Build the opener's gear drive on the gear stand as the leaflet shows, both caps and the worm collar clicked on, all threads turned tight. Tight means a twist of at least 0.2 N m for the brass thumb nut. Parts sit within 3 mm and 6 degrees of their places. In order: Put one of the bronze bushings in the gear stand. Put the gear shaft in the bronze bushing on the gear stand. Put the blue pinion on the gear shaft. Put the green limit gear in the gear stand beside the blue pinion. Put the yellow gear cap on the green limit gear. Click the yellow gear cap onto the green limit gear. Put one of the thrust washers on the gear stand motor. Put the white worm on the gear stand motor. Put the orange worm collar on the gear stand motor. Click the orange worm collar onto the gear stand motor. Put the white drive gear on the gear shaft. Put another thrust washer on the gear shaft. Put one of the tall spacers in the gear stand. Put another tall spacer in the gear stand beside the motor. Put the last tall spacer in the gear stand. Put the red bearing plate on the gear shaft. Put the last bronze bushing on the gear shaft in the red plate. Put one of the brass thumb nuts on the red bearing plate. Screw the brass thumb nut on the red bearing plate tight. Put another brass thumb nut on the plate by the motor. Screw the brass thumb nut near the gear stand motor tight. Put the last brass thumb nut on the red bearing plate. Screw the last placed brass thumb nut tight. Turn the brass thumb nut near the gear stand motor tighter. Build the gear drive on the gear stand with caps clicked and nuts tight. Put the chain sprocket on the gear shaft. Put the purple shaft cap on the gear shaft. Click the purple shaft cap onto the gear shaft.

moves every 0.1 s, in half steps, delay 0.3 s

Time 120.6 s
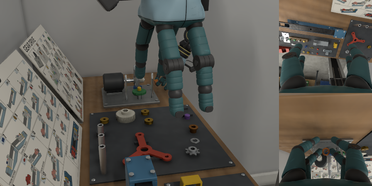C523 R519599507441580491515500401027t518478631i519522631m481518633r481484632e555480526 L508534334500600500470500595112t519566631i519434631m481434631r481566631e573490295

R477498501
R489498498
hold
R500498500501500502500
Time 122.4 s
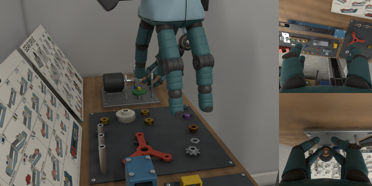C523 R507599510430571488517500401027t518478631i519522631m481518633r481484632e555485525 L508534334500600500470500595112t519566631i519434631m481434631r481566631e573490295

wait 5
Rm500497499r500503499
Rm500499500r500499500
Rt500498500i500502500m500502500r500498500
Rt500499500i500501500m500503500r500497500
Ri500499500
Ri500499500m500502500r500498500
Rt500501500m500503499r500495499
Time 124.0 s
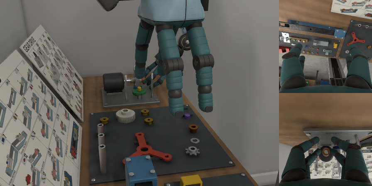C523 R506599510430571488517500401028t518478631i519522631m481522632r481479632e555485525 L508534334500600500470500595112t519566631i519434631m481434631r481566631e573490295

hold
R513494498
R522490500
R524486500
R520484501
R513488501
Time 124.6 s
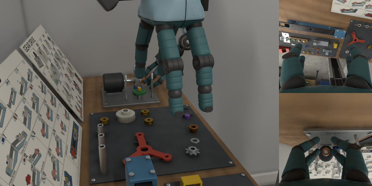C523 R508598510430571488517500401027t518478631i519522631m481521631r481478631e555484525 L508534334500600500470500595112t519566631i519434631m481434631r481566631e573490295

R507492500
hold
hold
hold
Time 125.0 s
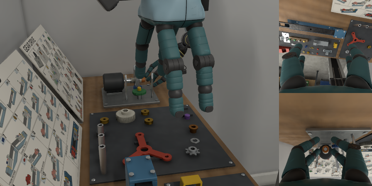C523 R510597510430571488517500401027t518478631i519522631m481521631r481478631e555482526 L508534334500600500470500595112t519566631i519434631m481434631r481566631e573490295

Rt500506500i500495500m500495500r500506500
hold
Rt500506500i500495500m500495500
Rt500506500i500495500m500495500r500506500
Rt500506500i500495500m500495500r500506500
Rt500506500i500495500m500495500r500506500
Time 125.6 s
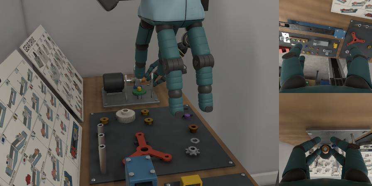C523 R510597510430571488517500401019t518483631i519518631m481518631r481482631e555482526 L508534334500600500470500595112t519566631i519434631m481434631r481566631e573490295

Rt500506500i500495500m500495500r500506500
Rt500506500i500495500m500495500r500506500
Rt500505500i500495500m500495500r500506500
Ri500495500m500495500r500505500
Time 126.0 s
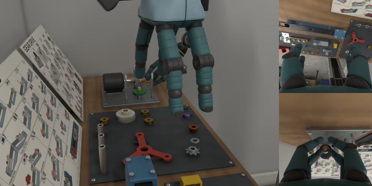C523 R510597510430571488517500401007t518490632i519513631m481513631r481488631e555482526 L508534334500600500470500595112t519566631i519434631m481434631r481566631e573490295

R497498499i500495500m500495500
R489498498t500505497i500493497m500493497r500507496
R482498495t500507497i500491496m500491496r500510495
R477498494t500504498i500496498m500496498r500506498
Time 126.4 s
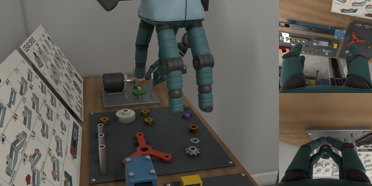C523 R510597510430571488517500401000t518494632i519508632m481508632r481494632e555482526 L508534334500600500470500595112t519566631i519434631m481434631r481566631e573490295

R471498493i500495498m500495498r500506498
R464498493t500504498
R461498492m500495498r500505498
Rt500503498
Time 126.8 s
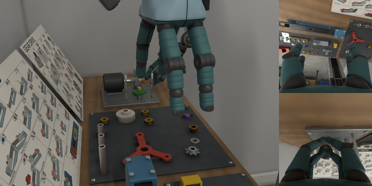C523 R509597510431571488517500401000t518495631i519508631m481507631r481495631e555482526 L508533334500600500470500595112t519566631i519434631m481434631r481566631e573490295

R471500493m500495498
R485500496i500496497r500504498
R498500497i500496498m500496499
R507498500t500503499i500496498
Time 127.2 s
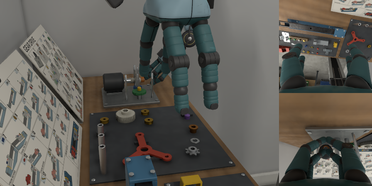C523 R509596510431571488517500401000t518495631i519508631m481507631r481495630e555482526 L509533334499600500470500595112t519566631i519434631m481434631r481566631e573490295

R510498500
hold
Rr500504498
Rm500497498
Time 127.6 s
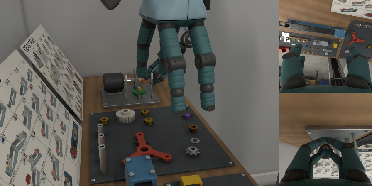C523 R509597510430571488517500401000t518495631i519508631m481507630r481495630e555482525 L508534334500600500469500595112t519566631i519434631m481434631r481566631e573490295

Ri500496498
hold
hold
Rt500502499
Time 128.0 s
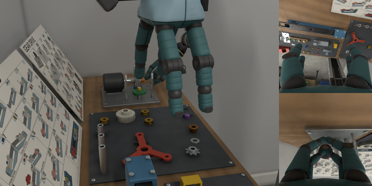C523 R510596510430571488517500401000t518495631i519508631m481507631r481494630e555482526 L508534334500600500469500595112t519566631i519434631m481434631r481566631e573490295

Rt500500499i500498499m500499499r500501499
Rt500492500i500505500m500506500r500493500
Rt500484501i500513501m500514501r500484501
Rt500483501i500516501m500516501r500482501
Rt500488500i500512500m500512501
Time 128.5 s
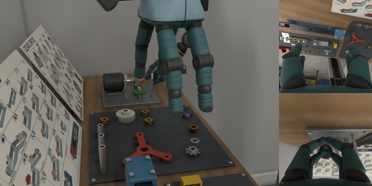C523 R510597510430571488517500401000t518493631i519508631m481509630r481494630e555482526 L508534334500600500470500595112t519566631i519434631m481434631r481566631e573490295

Rm500506500r500493500
Ri500502500r500498500
hold
R496502498t500501500m500499500
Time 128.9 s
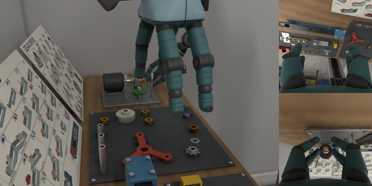C523 R510597510430571488517500401029t518477631i519523631m481523631r481477631e555482526 L508534334500600500470500595112t519566631i519434631m481434631r481566631e573490295

R485508496i500499500r500501500
R478510493
R477510494
R482508495r500501500
hold
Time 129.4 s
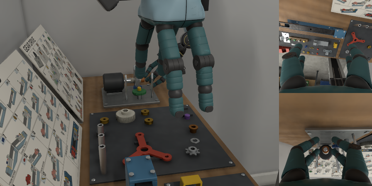C523 R508598510430571488517500401029t518478631i519523631m481523631r481477631e555484525 L508534334500600500470500595112t519566631i519434631m481434631r481566631e573490295

hold
hold
hold
Rt500501500i500498500m500496501r500504501
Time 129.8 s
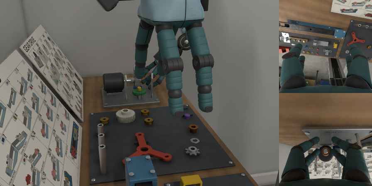C523 R505599509430571488517500401029t518478631i519523631m481522631r481478631e555485525 L508534334500600500470500595112t519566631i519434631m481434631r481566631e573490295

hold
Ri500499500m500496501r500504501
Rm500494500r500506500
Rm500494499r500506499
Rm500493499r500507499
Rm500492498r500508498
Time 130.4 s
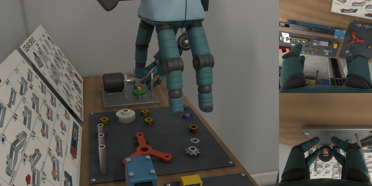C523 R505599509430571488517500401027t518479631i519521631m481519632r481481632e555485525 L508534334500600500470500595112t519566631i519434631m481434631r481566631e573490295

hold
Rm500493498r500507498
hold
hold
R504498499
R507498500
R510498500
R513498501
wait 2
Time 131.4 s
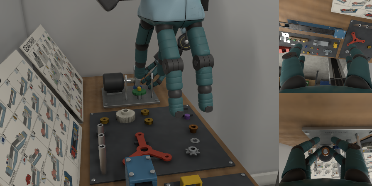C523 R505599509430571488517500401027t518479631i519521631m481517632r481483632e555485525 L508534334500600500470500595112t519566631i519434631m481434631r481566631e573490295

hold
hold
hold
Rm500495498r500505498
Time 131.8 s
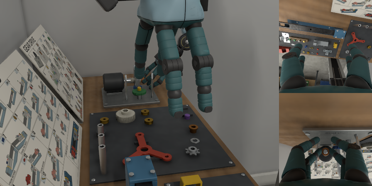C523 R506599509430571488517500401027t518479631i519521631m481517632r481483632e555485525 L508534334500600500470500595112t519566631i519434631m481434631r481566631e573490295

Rm500498500r500502500
Rt500499500i500501500m500501500r500499500
Rt500498500i500502500m500503500r500497500
Rt500501500i500501500
Rt500501500
Rm500505499r500495499
Ri500499500m500503499r500497499
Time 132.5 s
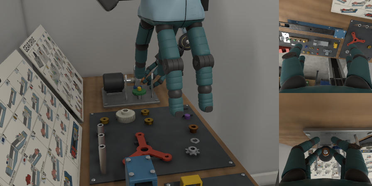C523 R507599510430571488517500401029t518477631i519522631m481519633r481481633e555485525 L508534334500600500470500595112t519566631i519434631m481434631r481566631e573490295

Rm500502499r500498499
Rm500500499r500500499
Rm500499499
hold
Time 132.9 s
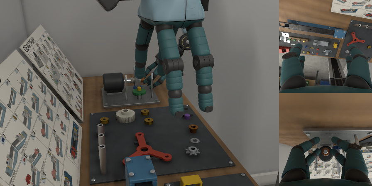C523 R507599510430571488517500401027t518479631i519522631m481523632r481478632e555485525 L508534334500600500470500595112t519566631i519434631m481434631r481566631e573490295

hold
R523498502500502500500t500488500i500512500m500512500r500489500
R544498504501506497500t500483500i500517500m500516500r500484500
R568496497500514490500i500515500m500515500
R581492481502522484500
R573484451503530479500
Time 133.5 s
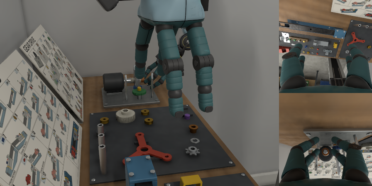C523 R509599510430571489516500401043t518470631i519529631m481529631r481471631e555484525 L508534334500600500470500595112t519566631i519434631m481434631r481566631e573490295

R557478423502534474500
R537476405501536473500
R524476397497536471500
R512478396495536472500
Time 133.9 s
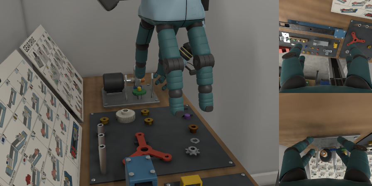C523 R521597504437578500500500400059t518462631i519537631m481538631r481462631e555481526 L508534334500600500470500595112t519566631i519434631m481434631r481566631e573490295

R499478399494536470500
R485482404493536471500
R472484405491536472500
R459488412489536473500
